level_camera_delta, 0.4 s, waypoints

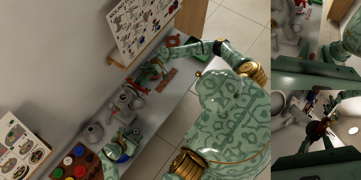R -72 1364 768, -61 -1 -79, 62 -63 -47, 41. L -88 1382 510, 49 60 63, 78 0 -62, 42. Base. Camera 2315, -6 88 47, 100 7 0

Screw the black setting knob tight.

R501500500562501579500 L500500500 B500500500
